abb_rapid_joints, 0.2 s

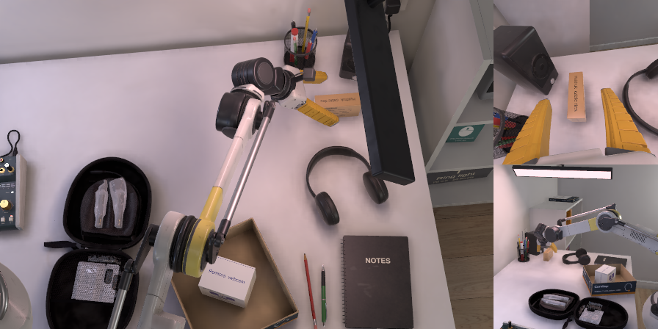R joints -24 75 110 -41 71 70, 890 209 67, 55 -43 -72, -62 -79 0, 95. Torso joints 28. Camera 209 -184 1553, 27 27 -93, 65 -76 -4
MoveAbsJ [-24.1,75.0,110.2,-40.8,71.0,69.5], vmax, fine, tool0;
g_MoveTo 95.4;
Set_torso [28.0];

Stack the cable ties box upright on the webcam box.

MoveAbsJ [-23.0,78.6,109.5,-40.5,70.1,68.7], vmax, fine, tool0;
g_MoveTo 72.9;
